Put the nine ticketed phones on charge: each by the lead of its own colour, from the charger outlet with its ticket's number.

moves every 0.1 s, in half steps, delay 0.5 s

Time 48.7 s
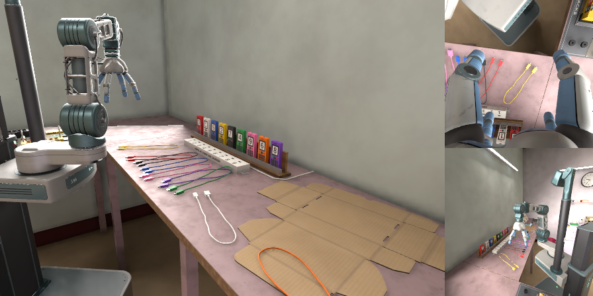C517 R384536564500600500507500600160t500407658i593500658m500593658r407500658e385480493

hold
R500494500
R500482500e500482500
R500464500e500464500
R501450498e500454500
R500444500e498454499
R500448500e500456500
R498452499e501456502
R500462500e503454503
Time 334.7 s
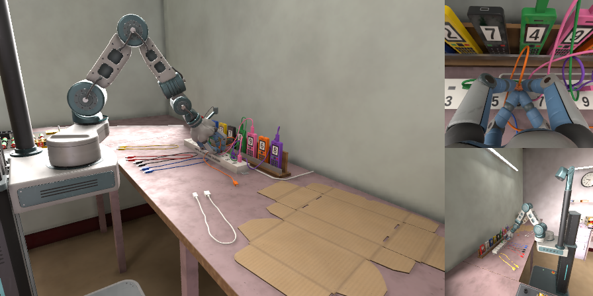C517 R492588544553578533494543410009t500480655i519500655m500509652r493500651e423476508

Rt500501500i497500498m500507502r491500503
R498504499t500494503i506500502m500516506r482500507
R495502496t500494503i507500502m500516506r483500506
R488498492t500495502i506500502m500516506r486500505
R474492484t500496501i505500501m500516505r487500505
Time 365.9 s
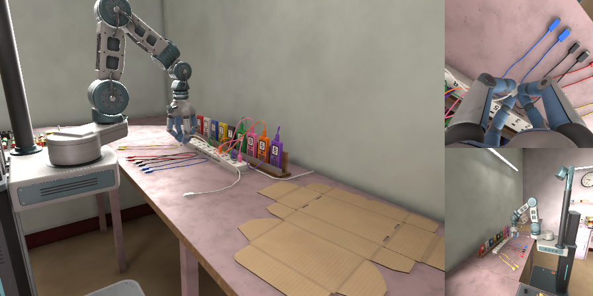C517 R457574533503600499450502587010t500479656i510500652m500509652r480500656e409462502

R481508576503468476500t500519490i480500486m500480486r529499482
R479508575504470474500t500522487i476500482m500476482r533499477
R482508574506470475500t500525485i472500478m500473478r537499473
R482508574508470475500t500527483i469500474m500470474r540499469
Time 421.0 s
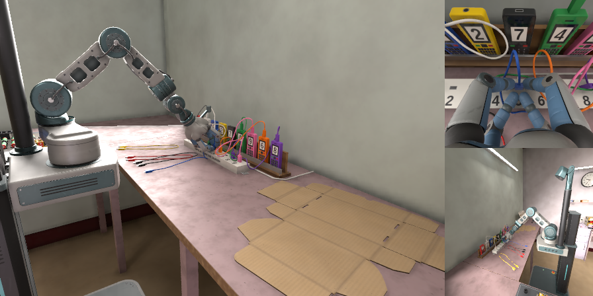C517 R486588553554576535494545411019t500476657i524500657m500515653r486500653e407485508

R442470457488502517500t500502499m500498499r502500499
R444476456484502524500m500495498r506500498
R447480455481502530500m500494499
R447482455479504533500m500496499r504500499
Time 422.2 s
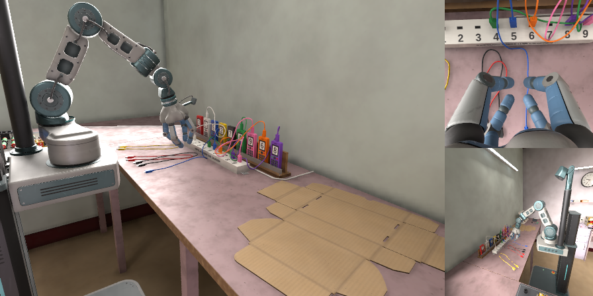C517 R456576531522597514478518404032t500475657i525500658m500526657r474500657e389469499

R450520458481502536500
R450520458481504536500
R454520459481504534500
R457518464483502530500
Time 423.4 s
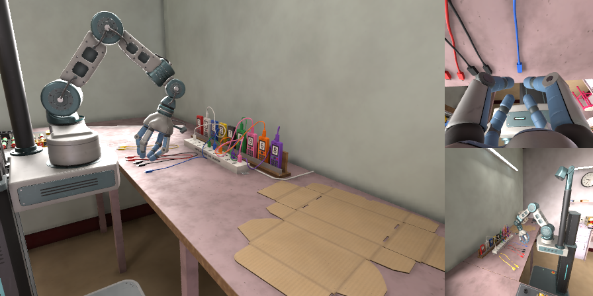C517 R427582507459589478478468408032t500475657i525500658m500526657r474500657e403474505

R504514501491496516500
R505520504487496523500
R507526504484494526500
R507528504483494528500
R505526504486494527500
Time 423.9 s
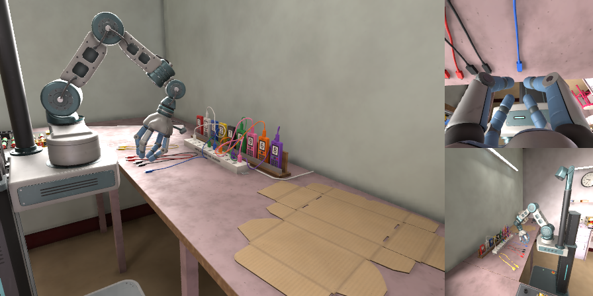C517 R426582507458588477479466408032t500475657i525500658m500526657r474500657e404475505

R505524504487496521500
R504522501492496512500
R500522500496498507500
R500518500
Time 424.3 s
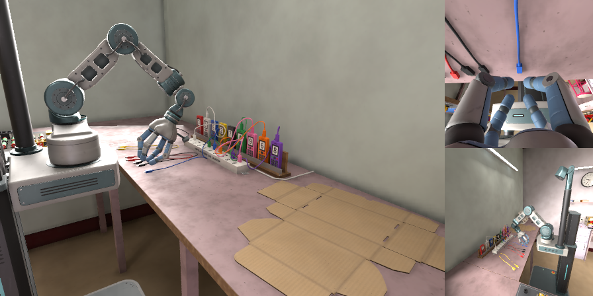C517 R427586507446578468488456411032t500475657i525500658m500526657r474500657e414484512

R500516500
R500512500
R500510500
hold
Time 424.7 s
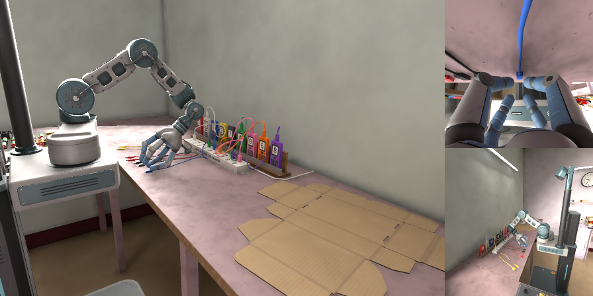C517 R428591507436565460499447415032t500475657i525500658m500526657r474500657e426494520

R501508498t500496502i505500502
Ri506500502
Rt500494503
Rt500501502i500500502m500494500r506500500
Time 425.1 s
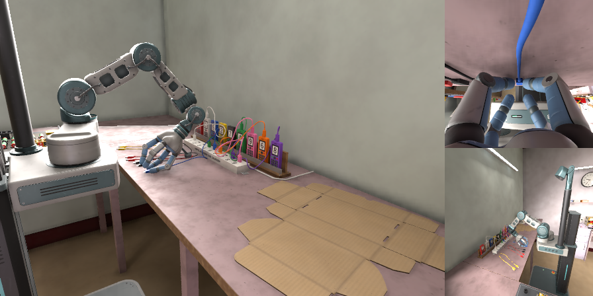C517 R428593507435564459500446416029t500477656i523500656m500526657r474500657e428496521

Rm500496500r504500500
Rt500501500i498500500m500495498r505500498
Ri498500499m500497498r503500498
Rt500501499i497500499m500495498r505500498
Rt500501500
hold
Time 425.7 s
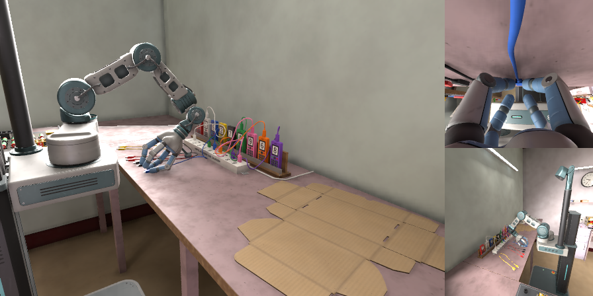C517 R428593507435564460500446416027t500478656i522500656m500525657r475500657e428496521

hold
hold
R500500500
R498494499
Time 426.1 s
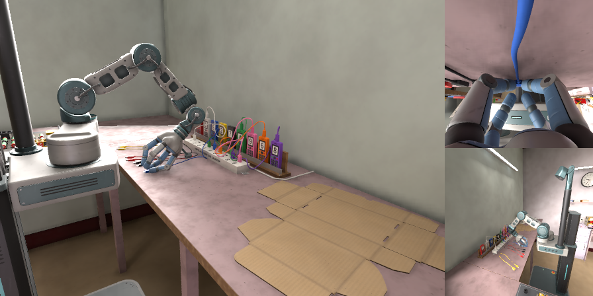C517 R428594507435564459500446416019t500481656i519500656m500519656r481500656e428496521

R497484503
R493478508500502500500
R485484521500506500500
R478492533500512500500
R472498544500514500500
R470500545500514500500
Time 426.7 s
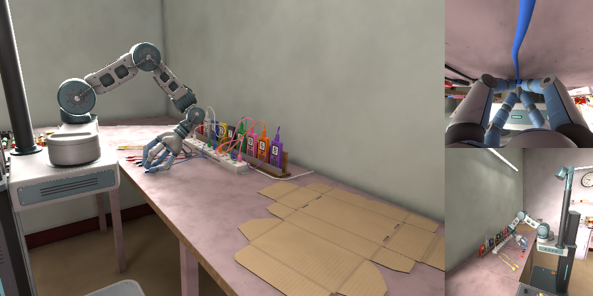C517 R428593507435564459499446416017t500480656i519500656m500517655r483500655e427496521

R470502545500514500500
R473502542500514500500
R480506532502512501500
R488512519502510501500
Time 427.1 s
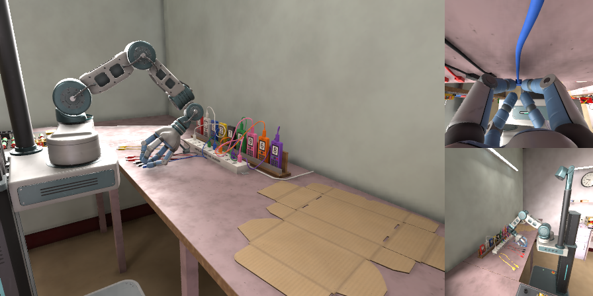C517 R424590513433565463495446416017t500480656i519500656m500517655r483500655e423495520

R494516507
R498518501
R499518502
R500514500
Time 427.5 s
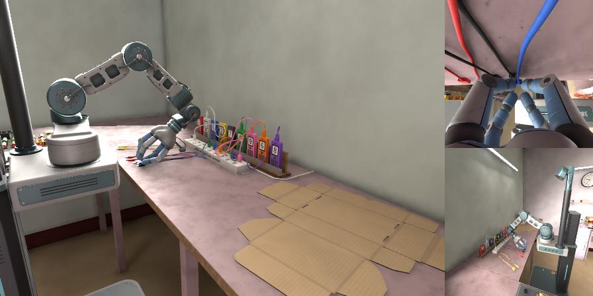C517 R418591522430564468487445417017t500480656i519500656m500517655r483500655e421496518

hold
Re499512498
hold
hold
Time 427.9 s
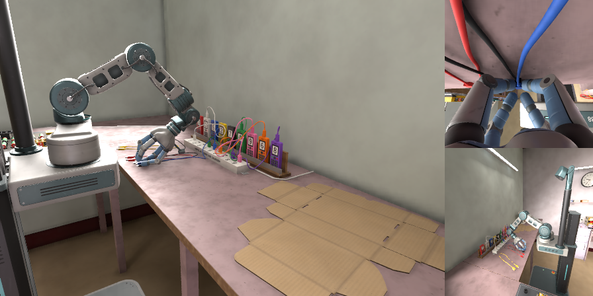C517 R417593524429564471485446417017t500481656i519500656m500517655r483500655e424496519

Rt500503499i494499497m500496498r504500498
R500506500t500512494i479499489m500481490r518500490
R500498500501500496500t500523486i465499476m500467477r532500477
R499486502502500492500t500528481i459500467m500465471r535500471
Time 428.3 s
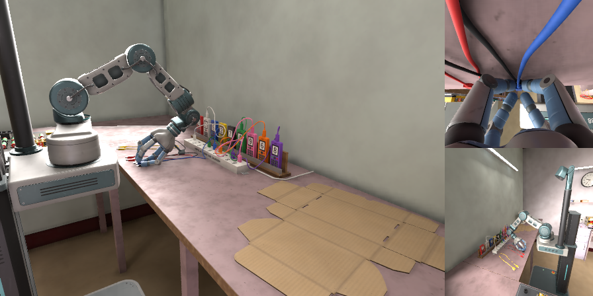C517 R417594524429564471485446417016t500481656i518500656m500517655r483500655e424497519

R501464504506500487500t500526483i462499471m500471476r529500476
R507446511508498480500t500521488i469499479m500478484r522500484
R520436525510498474500t500515492i476499486m500485490r515500490e443446483
R532434541513496471500t500511495i482499491m500491495r509500495e442450485
R541436550514496469500i482499490m500491494e447458488
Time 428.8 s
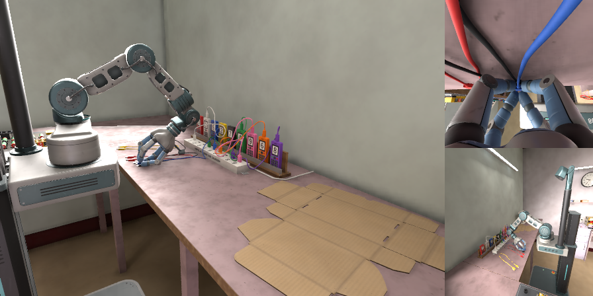C517 R417594524430565471484447417007t500482655i516500655m500509652r491500652e423497518

R546438556514494467500t500512494i481499489r510500494
R548438556515494465500
R547438558517494465500i481499489
R547438558517496465500i481499489
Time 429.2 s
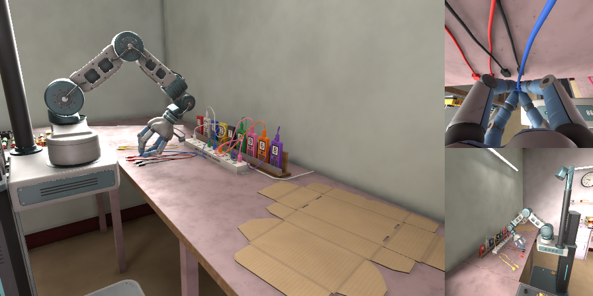C517 R419584527440576475478454414007t500482655i516500655m500508652r491500651e413486515

R548440556517496465500i481499490
R548444556519494466500i481498490
R550452557519494466500t500516491i477498485m500485490r515500490
R550466557517494465500t500515492i477498486m500486491r514500491
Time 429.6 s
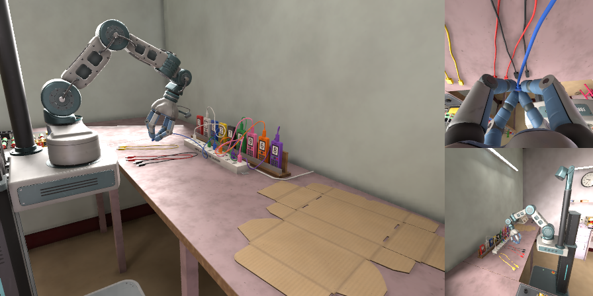C517 R429571539462591482472470409008t500482656i516500656m500509652r490500652e402478513

R550482557517496465500i477498485m500485490r515500490e477506506
R549496559519496466500t500519490i473498482m500481487r519500487e483512507
R550504557519494466500t500522487i469498478m500477483r523500483e486512506
R552508557521494465500t500524484i465498473m500474479r527500479
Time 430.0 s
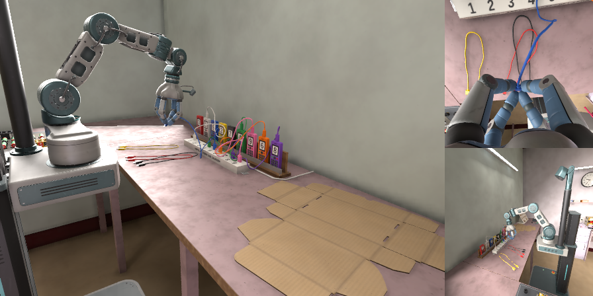C517 R440558551486599493470489405008t500482656i516500656m500509652r490500652e394474512

R552510557521496465500t500527482i462498469m500471475r530500475
R552510555521496467500t500528481i460498467m500469473r531500473
R552510557521494467500i460498467
R552510555521494467500i461498467
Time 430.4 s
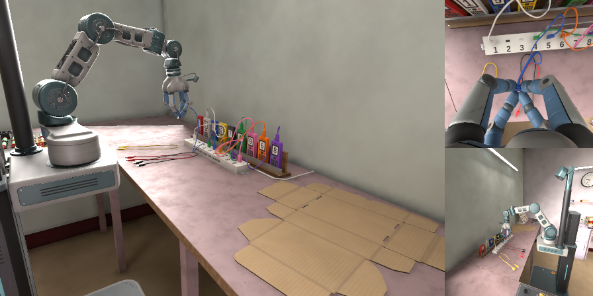C517 R451554564511599506473509404008t500482656i516500655m500509652r491500652e391475513

R548510550519496470500t499527482i461498467
R535508538515496477500i461498467
R522508523511498484500i461498467
R511506512i461498467
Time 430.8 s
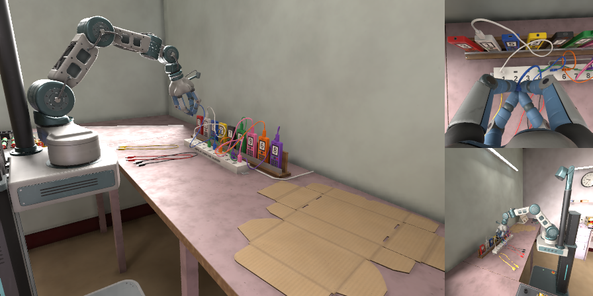C517 R463555577534592521481528406006t500483655i516500655m500508651r491500651e389477515

Rt499525484i463498471m500472477r528500477
Rt499520488i469497478m500478483r522500483
Rt499515492i476497485m500485490r515500490
Rt499511495i482497490m500491494r509500494
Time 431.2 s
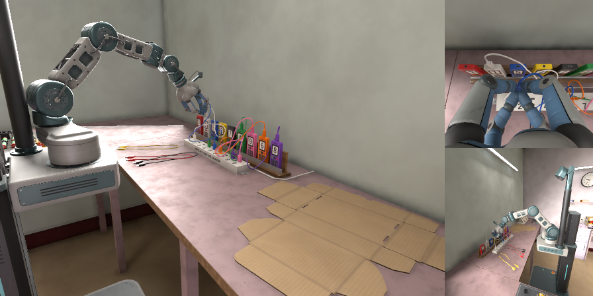C517 R473556588551580533492543410006t500483655i515500655m500508651r491500651e391480518

R501500498i482497490
Rt499512494i482497490r510500494
R501500498t499513494i482497490
Rt499513494i482496490
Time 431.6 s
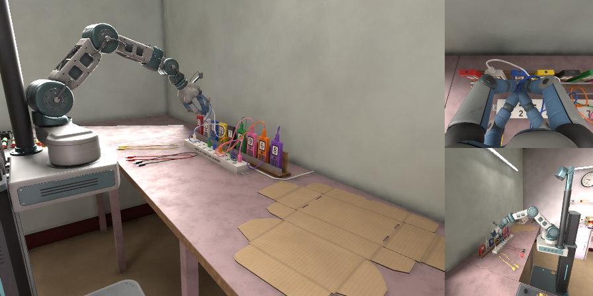C517 R474556589553577535494545411007t500482655i516500655m500508651r491500652e391481519

Rt499513494i482496490
Rt499513494i482496490
Rt499513494i482496490
R506502502t499515492i479496487m500487492r513500492
R513508506501498498500t499515492i478496487r514500492e508514507
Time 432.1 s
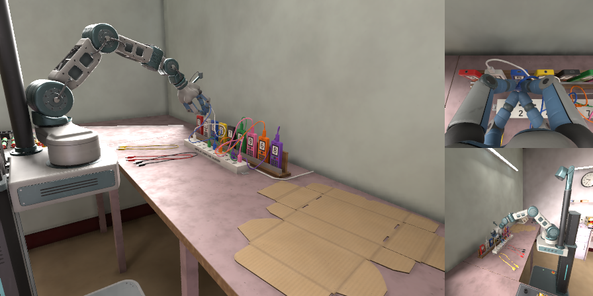C517 R474556589553577535494545411009t500481656i516500655m500509652r490500652e391481519

R525514514499496498500i478496486m500486491r514500491e517522513
R533520522499494498500t499515492i478496486
R539520524499494498500
R533520521
R524516516
R516514511502498501500
